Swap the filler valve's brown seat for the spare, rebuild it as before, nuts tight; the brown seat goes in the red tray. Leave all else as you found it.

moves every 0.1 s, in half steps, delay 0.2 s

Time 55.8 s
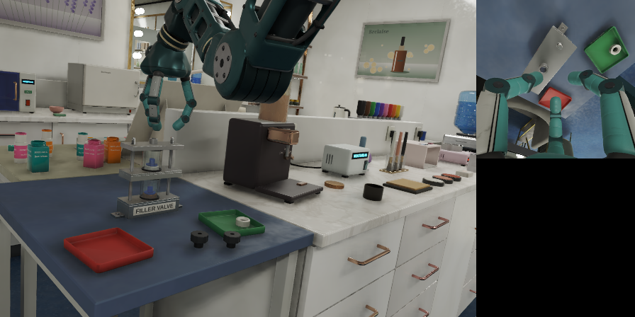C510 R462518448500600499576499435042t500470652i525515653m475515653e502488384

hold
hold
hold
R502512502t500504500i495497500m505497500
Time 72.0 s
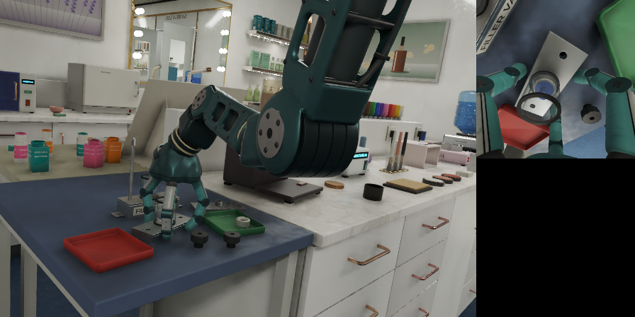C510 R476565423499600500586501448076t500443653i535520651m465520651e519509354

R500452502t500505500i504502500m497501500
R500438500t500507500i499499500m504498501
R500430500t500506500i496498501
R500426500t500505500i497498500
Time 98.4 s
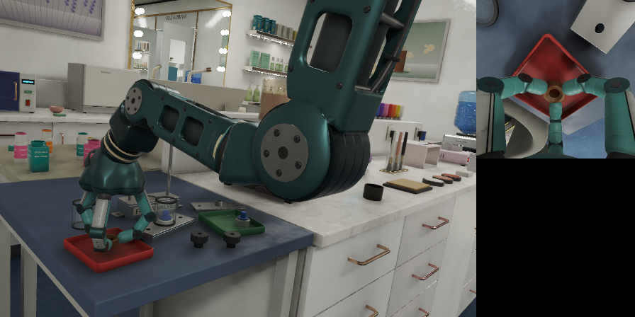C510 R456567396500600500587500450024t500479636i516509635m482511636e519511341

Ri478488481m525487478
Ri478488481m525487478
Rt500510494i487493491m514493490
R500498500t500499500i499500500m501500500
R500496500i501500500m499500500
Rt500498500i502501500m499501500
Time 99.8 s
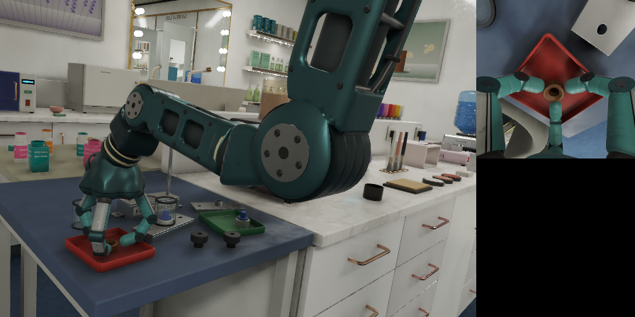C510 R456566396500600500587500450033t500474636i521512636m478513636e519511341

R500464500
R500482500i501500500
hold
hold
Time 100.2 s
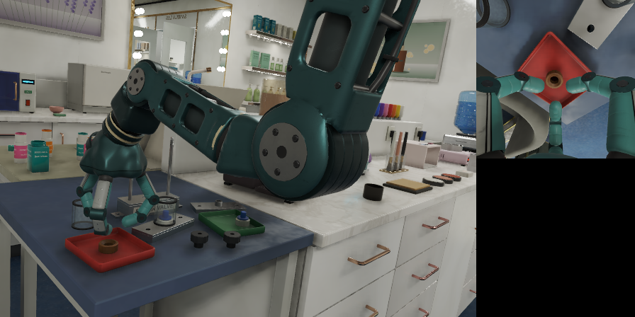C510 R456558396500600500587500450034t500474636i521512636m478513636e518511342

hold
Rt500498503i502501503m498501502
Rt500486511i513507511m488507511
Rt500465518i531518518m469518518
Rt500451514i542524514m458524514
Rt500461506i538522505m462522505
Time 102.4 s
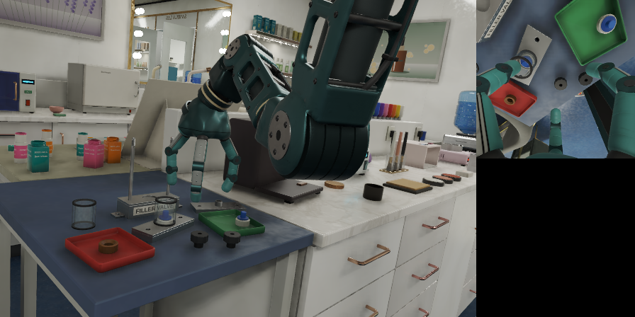C510 R492544425500600500585500448094t500440652i546526652m454526652e524508357

R562520553502506500500t500508500i490494500m509495500
R556530547500506500500t500510500i496498500m504498500
R540540534t500512500i496498500m504498500
R525544519t500512500m502499500
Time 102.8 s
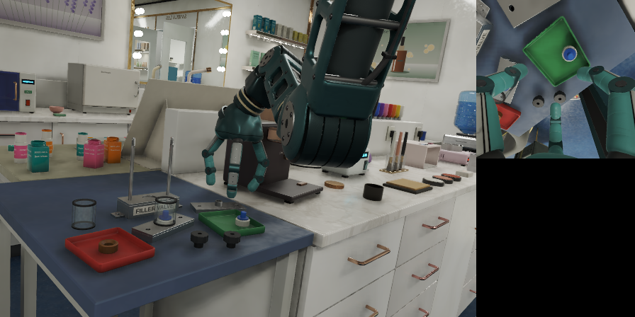C510 R505546436499600500584500445073t500448652i536521653m465520652e526506363

R510530508t500503499i493496498m507496498
R502512502502500498500t500512497i481489494m519489494
Rt500502500i498499500m502499500
Rt500511498i492495498m508496498
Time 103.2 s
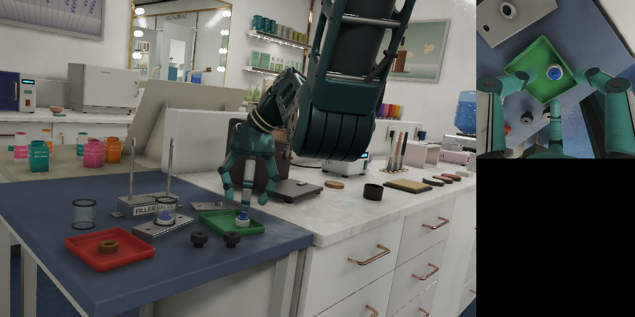C510 R511554441500600500583500444056t500460652i530517652m470517652e528505366

R500502498t500498502i504502503m496502503
R500514500t500503501i499500502m501500502
R498528502t500502501i500500502m500500502
R498536502i497498501m503498501
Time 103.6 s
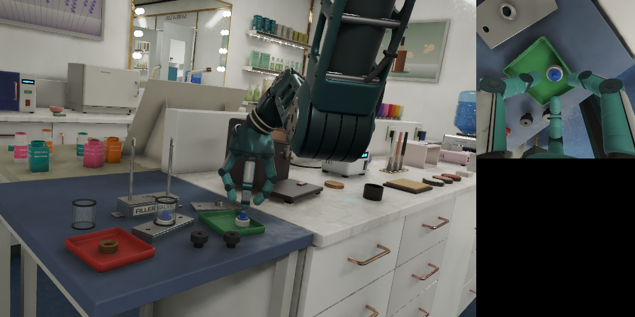C510 R511554441500600500583500444041t500467652i523513651m477513651e528505365

R498538500t500505500i496498500m504498500
R498530500t500504500i496498500m504498500
R498520500t500504500i495497500m504497500
R498516498t500504500i497498501m504498500
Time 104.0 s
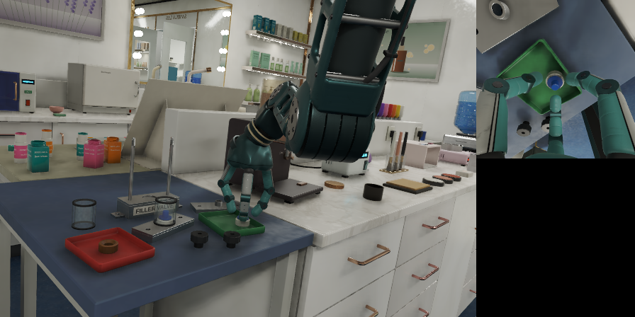C510 R511561441500600500583500444034t500472652i521512652m479512652e528505365

R496516496t500504500m504498500
Rt500504500i498499501m504497500
R494516496496500502500t500504500m504497500
Rt500504500i498499501m504497500
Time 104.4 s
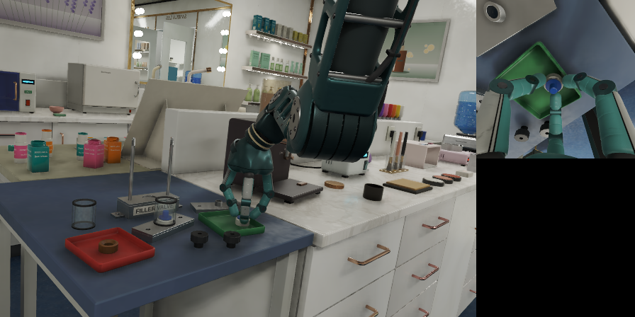C510 R512562442501600502583500444025t500476652i517510651m483510652e528505365

Rt500502499i500500501m504498498
Rt500504498i496498498m507496496
R500510496m507496496
R500504498
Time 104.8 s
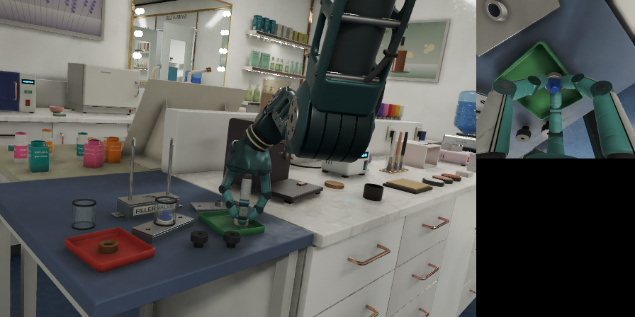C510 R511562441500600501583500444021t500478652i515509651m485509653e528505365

R500496498
R500482498
R498466498m505497498
R486456495t500505498i496497498
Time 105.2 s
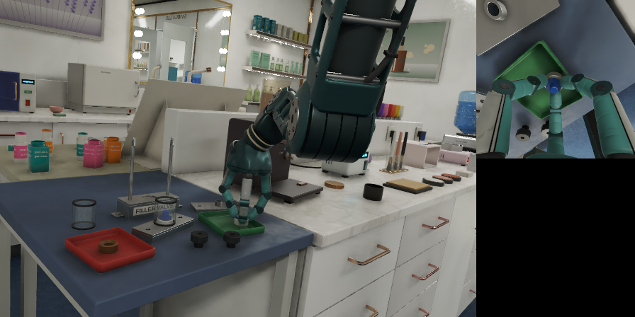C510 R511562441500600500583500444020t500478652i514508651m486508652e528505365

R470454491500502500500t500506498i495496497m506496497
R455464488500504500500t500507498i494496497m508495496
R441474487500504500500t500508497i492495496m509495495
R421478486500506500500t500509497i491494496m510494495
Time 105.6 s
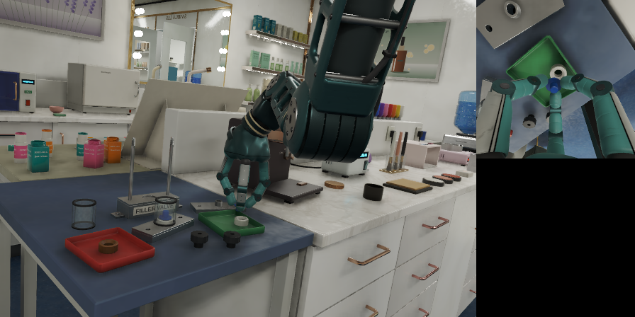C510 R507553440500600500582500443019t500479652i514508651m486508652e526506364

R400476487500508500500t500509496i491494495m511494494
R390476499500510500500t500510496i490493495m512493494
R387478513500512500500t500511495i489493493m513493493
R394484531500514502500t500513494i491494494m514492492
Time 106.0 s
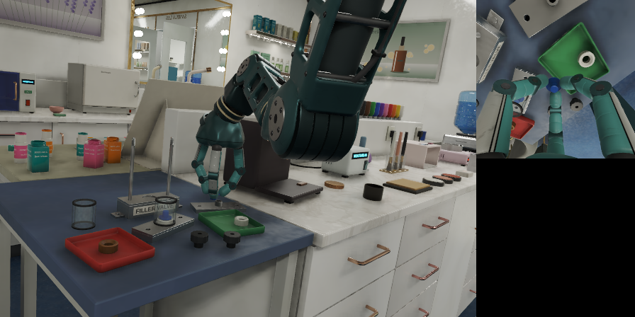C510 R489548437500600500579500439017t500479652i513507650m487508651e519505365

R404490543500514502500t500511495i493495496m512493494
R420508548500514500500t500512495i492494495m512492493
R434530545500512500500t500514494i490493494m514491492
R457546530500508502500t500515493i488492492m516490490
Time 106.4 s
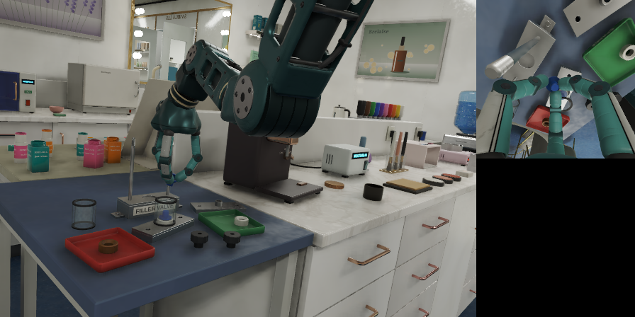C510 R468546444500600500573500431016t500479652i511507650m488507651e508497375

R479550515502504502500t500516493i487491492m517489490
R496534504i487491492m516489490
Ri487491492
R502502498i489493493m513492491
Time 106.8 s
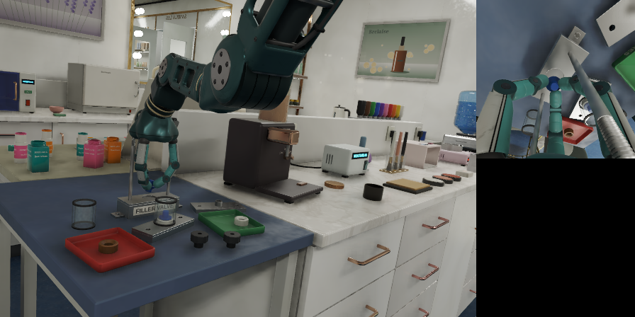C510 R459555450500600500569500428007t500483651i509505648m493504649e503493379

hold
hold
R502504498
R506508494
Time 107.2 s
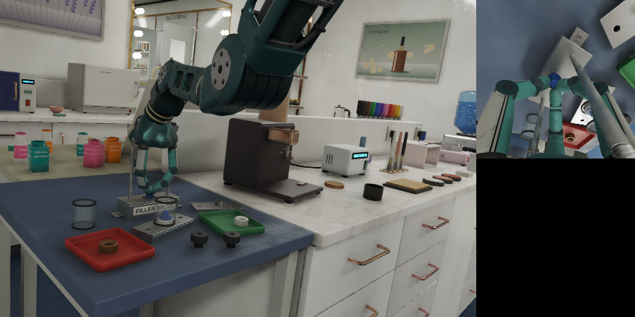C510 R460555449500600500569500428006t500483651i508505648m493504649e503493379

R506514494
R504518496
R504518496
hold
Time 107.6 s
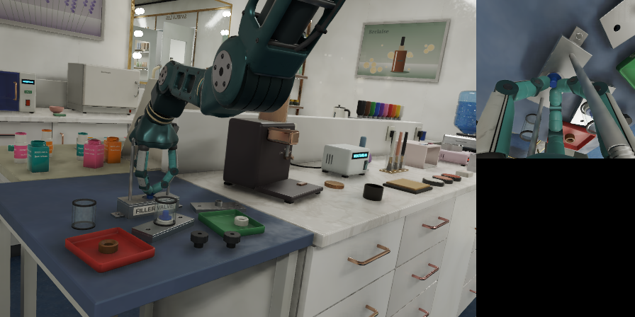C510 R460555449499600501569501428006t500483651i508505648m494504649e504494378

hold
R504518498t500511495i491495495m511494493
R504520498t500505498i498499499m502499498
Rt500498501i508504504m491505503
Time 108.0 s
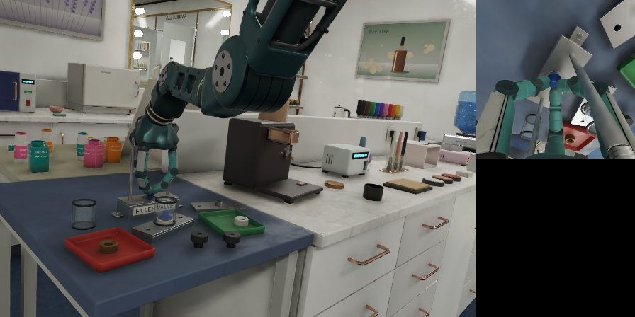C510 R460556449499600502569502428006t500483651i508505648m494504649e504494378

Rt500495502i511506505m487507504
Rt500494502i512507505m487507504
R502516496t500493503i513507506
R500502500t500494502i514508506m497502500
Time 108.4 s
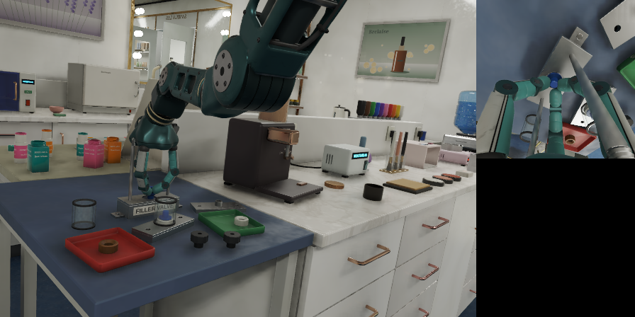C510 R460556449499600502569502428015t500482651i511506648m486508652e504494378

R496486504t500495502i515509507
R496486506t500499500i511507504
R498490504t500502499i499499499
Ri494497498
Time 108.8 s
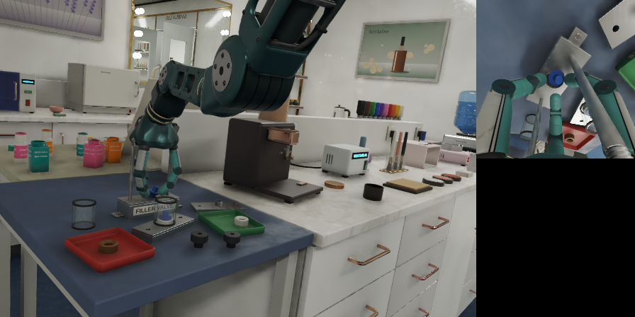C510 R460554450500600501569501428033t500475653i524514654m481511652e503493379

hold
Rt500503500i496498499m502499500
Rt500508500i493496499m507496500
R498502498t500511500i489494499m510494500
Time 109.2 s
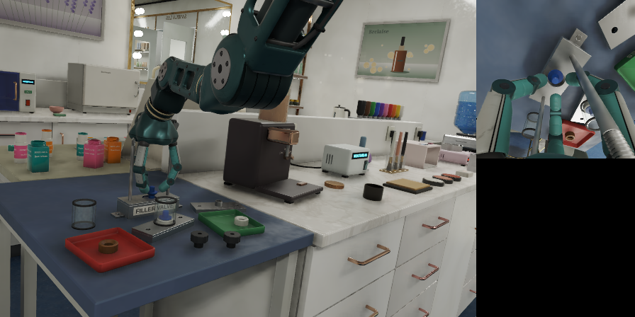C510 R460554450500600500569500428029t500477652i521512653m481511652e503493379

Rt500502499i495497498m503498499
Rt500507497i489494495m510494495
R500498500t500500501i501500500m503498500
Rt500505498i495497498m505497498
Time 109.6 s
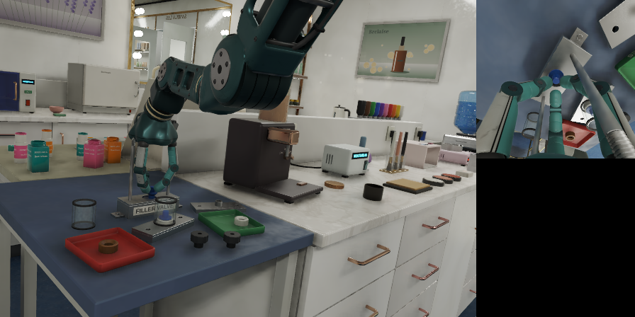C510 R459554450500600500569500428012t500486652i513508652m488507652e503493379

R500504500t500510496i490494495m508495496
R500512500t500514492i483490490m514492490
R500516500m512493492
R500522498t500513493i482490489m509495494
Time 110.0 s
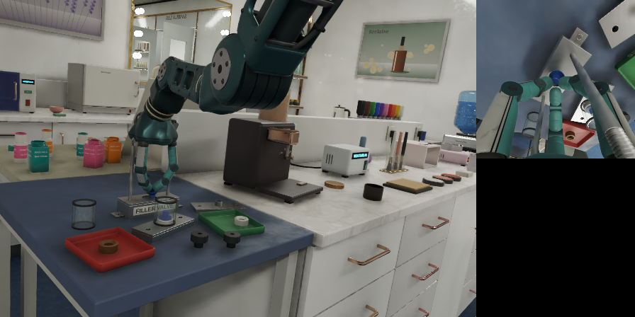C510 R459554450500600500569500428006t500487652i511507651m494504649e503493379

R500524498m506497496
R500526498498500498500
R500528498i482490489
R502530496i483490489m506496495
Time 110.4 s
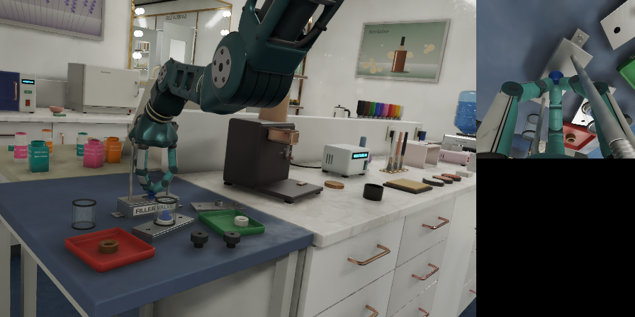C510 R459555450499600502569502428000t500489651i511506651m500500645e503492379

R504530494
hold
hold
R504520494t500506497i491495495m503498498
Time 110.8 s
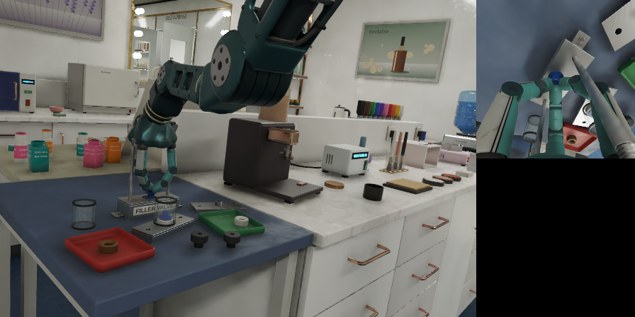C510 R459555450499600502569502428000t500489650i511506650m500500645e503492379

R504512494t500500501i499500500m500500501
R504506494t500499500i501500500m499501500
R504500496t500499500i501501500m498501500
R502496498t500498499i502501500m498501500
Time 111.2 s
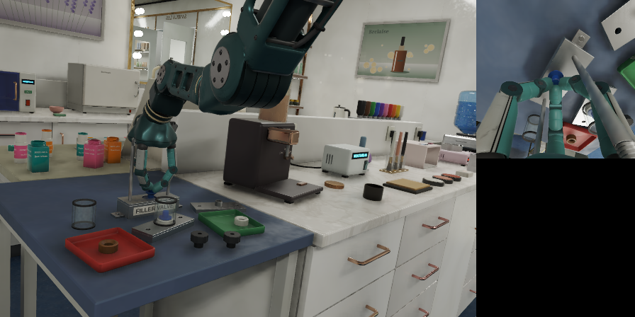C510 R459555450500600502569501428001t500487651i512507651m500500645e503493379

R502494502t500498500m497501501
R502494506
R502496510t500499500m499501500
Rt500498501i501501501m493504504
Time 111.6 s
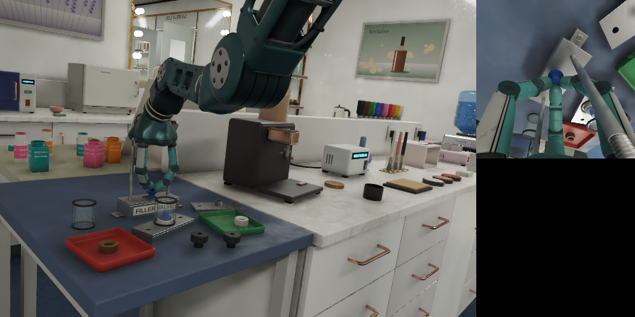C510 R460554450500600500569500428006t500485651i514508651m497502646e503493379

R500500504t500497501i502501501m490506505
Rt500497501m489506505
Ri502501501m492505503
R500500498500502500500m495503502
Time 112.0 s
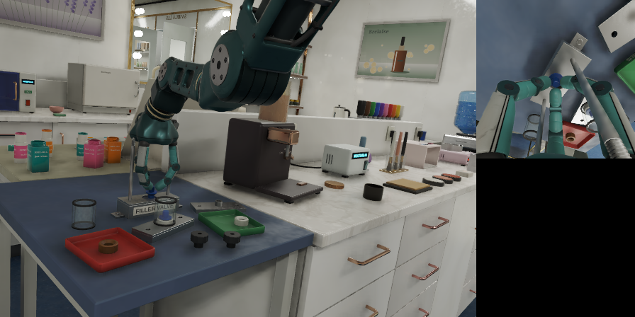C510 R460554452500600500569500428015t500482652i515509651m489507650e503491380

R500500500500508500500
R500502500500512500500
R500504500500514500500t500499501
R500506498500512500500
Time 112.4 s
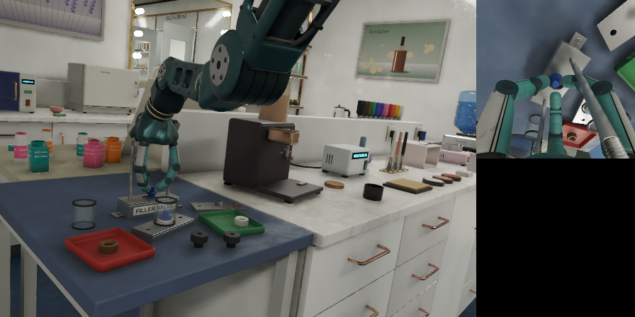C510 R460554452500600500566500424020t500481652i516509652m484509652e503492380

R500504498500508500500
hold
hold
R500500502t500504500i498499501m501499501
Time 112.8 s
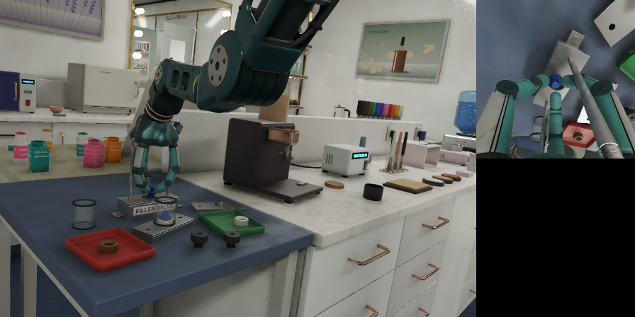C510 R460555451500600500561500421021t500480653i516509652m484509652e502492380

R500502504t500506500i496498501m503498501
Ri496498500
Rt500506500i495497500m505497500
Rt500506499i494497499m505497499
Rt500504499i499499499m505497499
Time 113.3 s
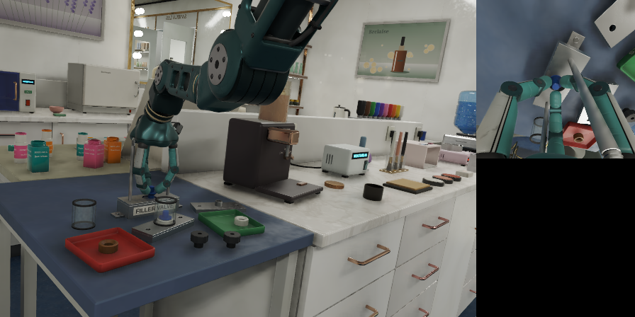C510 R460555452500600500561500421015t500485653i514508653m486508653e502491380

Rt500500499m505497500
R500500500t500506497i492495495m506496496
R500494498500498500500t500511495i485491492m511494493
R498488498500496500500m512493492
